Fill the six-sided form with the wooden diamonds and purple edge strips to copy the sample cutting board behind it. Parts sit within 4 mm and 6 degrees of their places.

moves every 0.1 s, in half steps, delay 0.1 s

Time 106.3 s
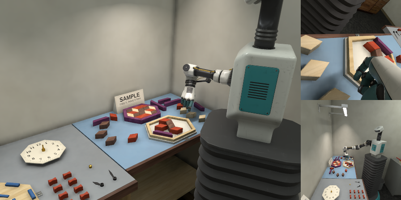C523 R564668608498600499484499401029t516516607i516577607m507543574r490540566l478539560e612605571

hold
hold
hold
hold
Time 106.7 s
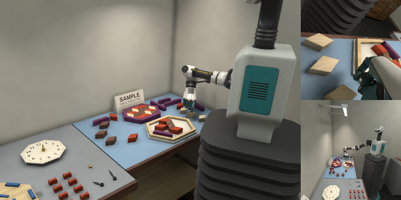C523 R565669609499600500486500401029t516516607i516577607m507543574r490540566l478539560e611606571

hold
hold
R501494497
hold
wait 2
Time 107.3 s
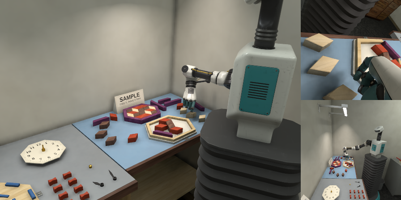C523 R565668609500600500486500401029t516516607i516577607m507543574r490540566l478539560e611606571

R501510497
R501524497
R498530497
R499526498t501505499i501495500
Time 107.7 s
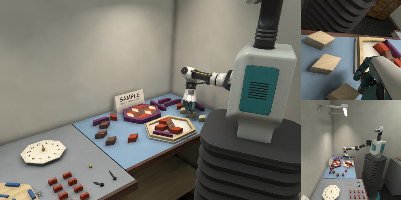C523 R565673609500600500486499401029t516517607i516577607m507543574r490540566l478539560e608608570

R501516497
R502508496502500499500
Rt500503500i500495500
R500498496i500495500
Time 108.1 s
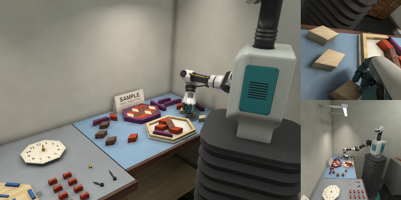C523 R565676609500600500486500401020t517522606i517571607m507543574r490540566l478539560e606609569

hold
Rt500498500i500499500
Rt500501500i500498499m500500499r500500499l501500499
R501486497t500504499i501496498m500500497r500500497l501500497
R501472497t500505499i501495498
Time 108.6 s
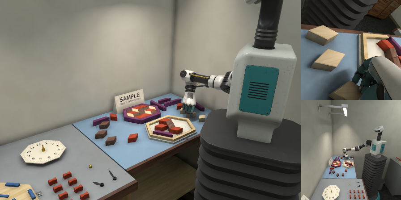C523 R565676609500600500486500401020t517521606i517569607m507543573r490540565l479539559e607609569

R501456497t500507498i501493498m500500497r500500497
R499446494m500500497r500500497l501500498
R490444487500506500500m500500497l501501498
R478450474500516500500m500500497r500500497l500500498
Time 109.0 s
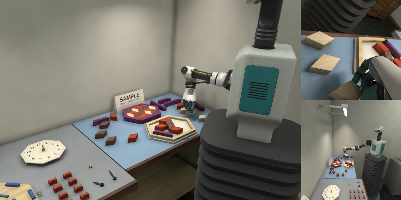C523 R564667608500600501486501401019t517523606i517569608m507544569r491540561l479539556e612605571

R459464457500528500500m500500497r500500497l500500498
R436474438500540500500
R417482425498550501500m500500497r499501498l500501498
R410486421499552503500
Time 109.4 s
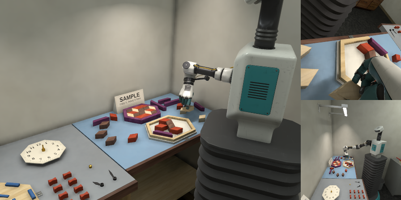C523 R554661599501600501464501407018t517523607i517569608m507544566r491540558l479540554e620602572

R407492420499554503500
R408496422501554502500m500501498r500501499l500501498
R410498421501554502500
R411498415501556502500
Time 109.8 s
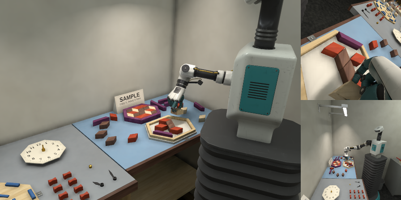C523 R534660582501600501429501429019t517523607i517569608m507544563r490541557l478541551e620610566

R418500411501556502500t501505498r500501499
R427502410501556502500
R441506414501554502500
R456508419499548503500
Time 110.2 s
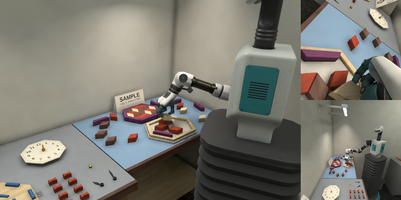C523 R520660566501600501410501457019t517523607i517569608m507545563r490542556l478541551e612629548

R471510434500540500500
R485512453500528500500
R491512473500516500500
R497510488
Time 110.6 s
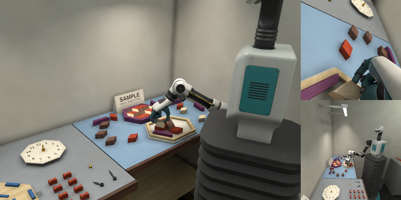C523 R515663554500600500402500481019t518523607i517569608m507545563r490542556l478541551e607638529

hold
R500500500
R499498498
hold
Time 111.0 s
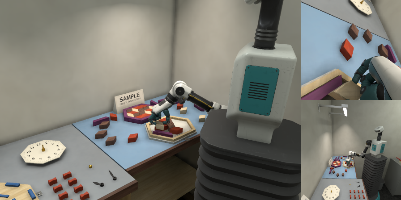C523 R515664554500600500402500483019t518523607i517569608m507545563r490542556l478541551e607639529

hold
R499498498502498499500
R499500498502496496500
R499502498502496496500
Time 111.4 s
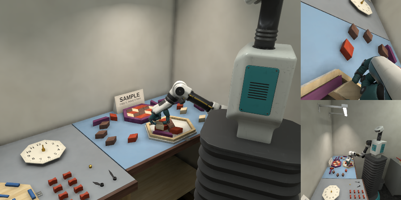C523 R515664554500600500402501482019t518523607i517569608m507545563r490542556l478541551e606639528

R499506498
R499508498
R499508498
R501508497t499506498r500501500
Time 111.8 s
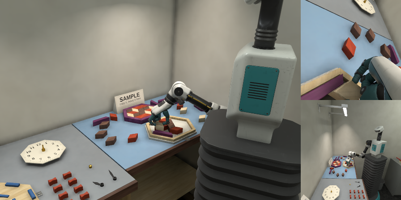C523 R514666554502600501402502480019t518523607i517569608m507545563r490542556l478541551e605639527

R501510497
R500512496499498498500
R498510497
R499508498
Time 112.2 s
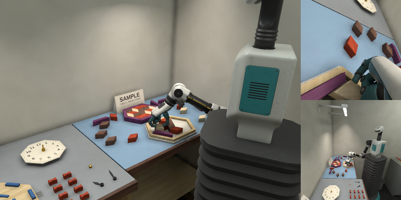C523 R515668554502600501402502480019t517523607i517569608m507545563r490543556l478541551e605639527

R499508498
R499508498
R499508498
R501506497
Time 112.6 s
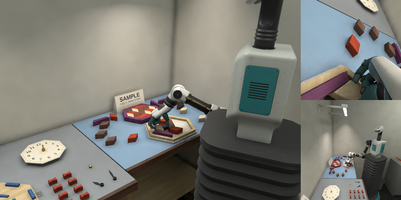C523 R514671554502600501402502480019t517523607i517569608m507545563r490543556l478541551e605639526

R501504497
R499502498t500503499i501496499
R499502498t500500499i500499500
Rt500498500i500502500
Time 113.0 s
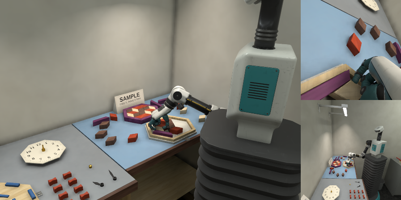C523 R515672554502600501402503480019t517523607i517570608m507545563r490543556l478541551e605640526

Rt499495501i499504500
Rt498493501i499507500m500499503r500499502l500499501
Rt499495500m500499506r500499504l500498505
Rt500498499m500500507
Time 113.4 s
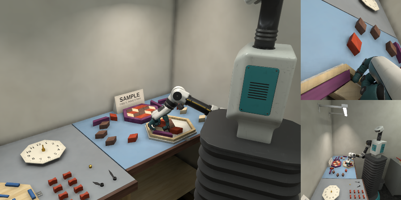C523 R515672554502600501402502480027t515517607i516575608m507544564r490542557l478541551e605640525

Rt501501499i500501499m500500506r500499507
Rm500500506r500499505
R499490498r500499505l501500502
R499478498
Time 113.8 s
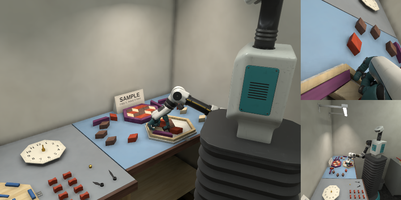C523 R515672554502600501402503480028t516518606i516577607m507543573r490541565l478539556e605640526

R502470508t500499500
R511468526500504500500l500500502
R520474555500508500500
R530480584500512500500l500500502
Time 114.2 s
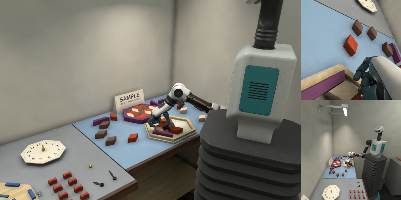C523 R516667558502600501402502481028t516517607i516577607m507544574r490540566l479539558e609636534

R537486603500514500500
R539488611498514501500
R539490611498514501500
R538490612501516502500
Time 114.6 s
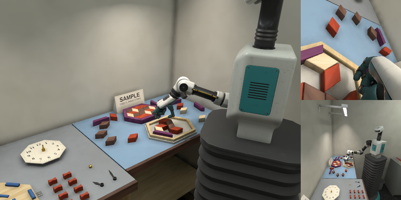C523 R524665579502600500400502491028t516517607i516577607m507544574r490540566l479539559e621621555

R538494610501516502500
R541496610501514502500
R544498611500514500500
R544498611500516500500
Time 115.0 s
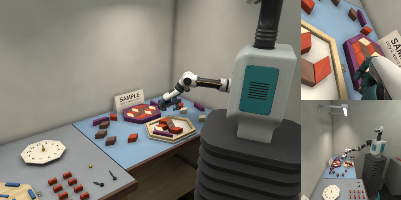C523 R532664602501600500400501501028t516517607i516577607m507544574r490540566l479539559e626607567

R545500610501516502500
R550502610501516502500
R552506602501516502500
R553508594503516501500
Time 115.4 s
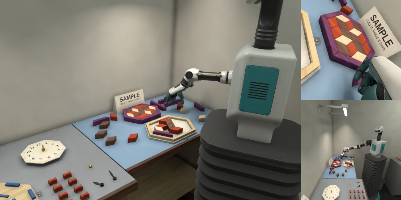C523 R543665628500600499401500514028t516517607i516577607m507544574r490540566l479539559e624601571

R547510577503512501500
R533512553502508499500
R518512527502506499500
R507506508
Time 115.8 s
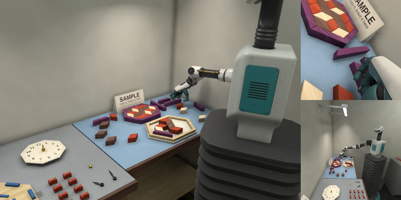C523 R551668640500600500402500520028t516517607i516577607m507544574r490540566l479539559e619601572

hold
hold
R501508497
R501522497
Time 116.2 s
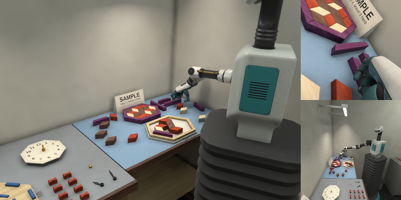C523 R551669641500600500402500521028t516517607i516577607m507544574r490540566l479539559e618602572

R501530497
R500528496t501505500i501495501
R500518496
R500508496
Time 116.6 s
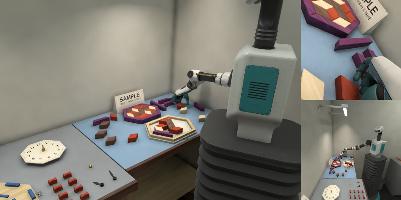C523 R551676640500600500402500521023t517520607i517573608m507544574r490540566l479539559e614606571

Rt500503500i500495500
R501496497i500495500
Ri500497500
Rt500499499i501499499
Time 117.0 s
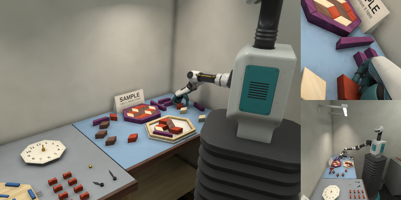C523 R551676641500600500402500521020t517522607i517570608m507544574r490540566l479539559e614606571

Rt500502499i501497498m500500498r500500498l500500498
R501488497t500504498i501495497m500500497r500500497l501500497
R500472496m500500497
R500454496t501506498i501493498m500500497r500500497l501501497
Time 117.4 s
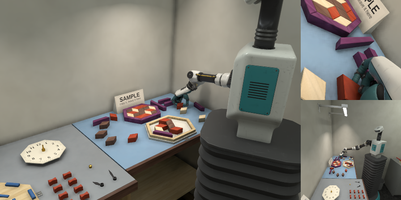C523 R551674641500600500402500521019t517523606i517569607m507544571r490540563l479539557e615605571

R500444496t501505499m500500497r500500497
R490442487500502500500m500500497l500500498
R477448472497504499500t500505499m500500497r500500497l500500498
R458460448497510499500
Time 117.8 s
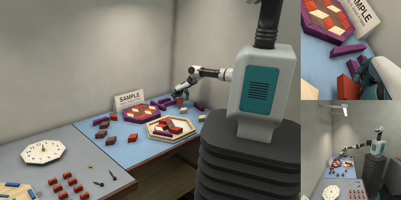C523 R549664638500600500403500522019t517523607i517569608m507544568r491540560l479540554e622599573

R441474423500518500500m500500497r499500497l500501498
R435484399500526500500
R441492386501530502500m500500497r500501498l500501498
R456496377503536501500
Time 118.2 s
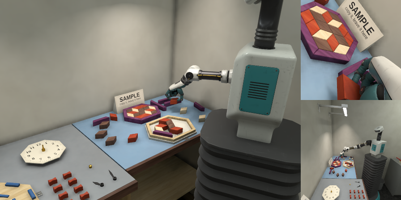C523 R537660620500600500407500538019t517523607i517569608m507544565r490540558l478541552e627603569

R479500371503538501500
R498502369500540500500t500505498m500501499r499501499l500501499
R518504372500538500500
R531506378500536500500
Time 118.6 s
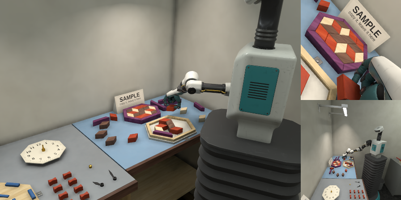C523 R535661594500600501421499561019t517523607i517569608m507544563r490542556l478542551e632617555

R539508385499534498500r500502499
R540510405497528499500
R531512434497518499500
R519512461499510498500
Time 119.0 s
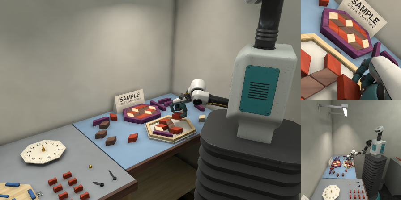C523 R543663575499600500434499575019t517523607i517569608m507545563r490543556l478542551e636629534

R506508483
R500506496
R497502499
hold
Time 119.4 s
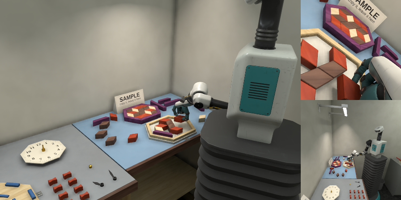C523 R544665573500600500436500577019t517523607i517569608m507545563r490543556l478542551e636631530

hold
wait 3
R496500500
hold
hold
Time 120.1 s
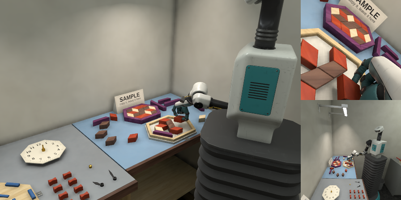C523 R544665573500600500436500576019t517523607i517569608m507545563r490543556l478542551e635631530

hold
R498498497
R498500497499500498500
R496504498
R496506498501498497500
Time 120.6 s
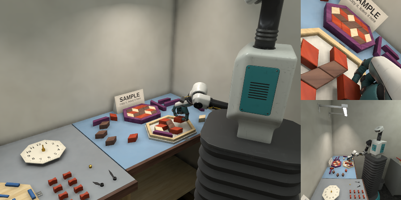C523 R544665573501600500436501577019t517523607i517569608m507545563r490543556l478542551e634632529

R497508499
R499510498
R499510498
R499510498
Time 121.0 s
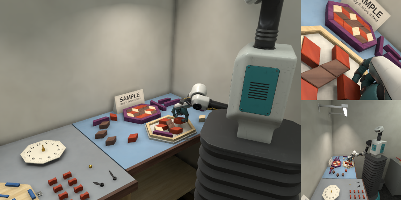C523 R544668573502600500435501576019t517523607i517569608m507545563r490543556l478542551e634633528

R497508499
R498508497
R498508497
R499510498
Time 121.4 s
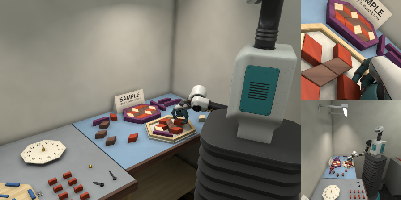C523 R544670573502600500435501576019t517523607i517569608m507545563r490543556l478542551e634633526

R497510499
R497508499
R497506499
R499506498
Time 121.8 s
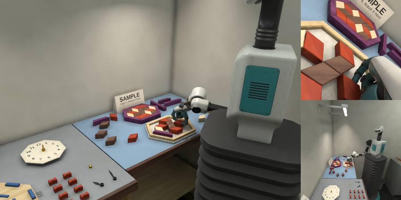C523 R544672573502600500435501576019t517523607i517569608m507545563r490543556l478542551e633634525

Rt500503499i500496499
R498500497t501500500i500499500
Rt500498500i500502500
R497498499t499495501i500504500
